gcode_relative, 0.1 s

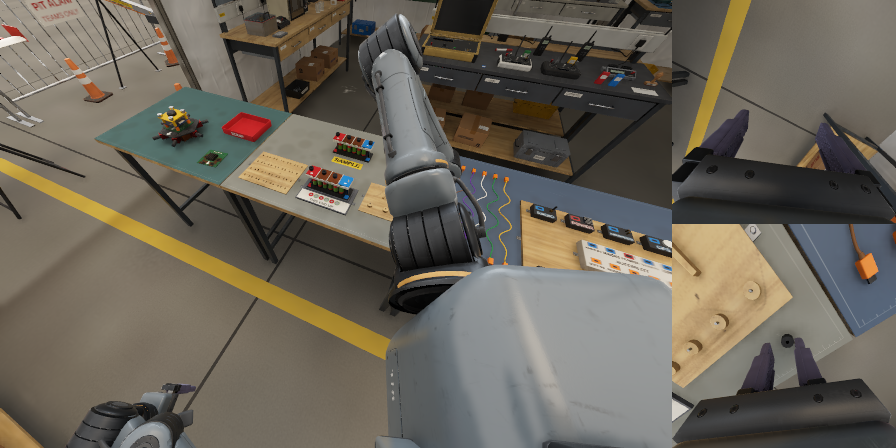R -71 -527 45, 0 0 -100, -68 74 0, 31. L 533 30 20, 0 0 -100, 0 100 0, 94. Base. Head -85 55. Camera 166 -72 716, 5 -57 -82, -100 -8 0

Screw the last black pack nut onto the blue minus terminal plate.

T1 G91 G1 X-1.3 Y0.6 Z-0.4
